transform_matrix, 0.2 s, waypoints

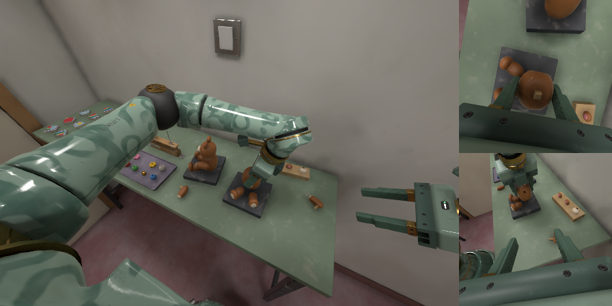R 465 -158 157, 16 81 -57, 98 -18 1, 64. L 487 110 77, 0 34 -94, 100 -1 -1, 55. Base. Head 26 45. Camera 173 35 495, 64 31 -71, 44 -90 0
right matrix: 0.099 0.983 0.155 0.465 0.562 -0.184 0.806 -0.158 0.821 0.008 -0.571 0.157; gripper: 0.064
left matrix: 0.015 1.000 -0.004 0.487 0.942 -0.012 0.337 0.110 0.337 -0.009 -0.942 0.077; gripper: 0.055
base: 0.000 0.000 0.000
head: 0.453 0.784

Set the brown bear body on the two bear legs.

right matrix: 0.099 0.983 0.155 0.465 0.562 -0.184 0.806 -0.158 0.821 0.007 -0.571 0.157
left matrix: 0.014 1.000 -0.002 0.487 0.941 -0.013 0.338 0.111 0.337 -0.007 -0.941 0.071; gripper: 0.045
head: 0.452 0.784
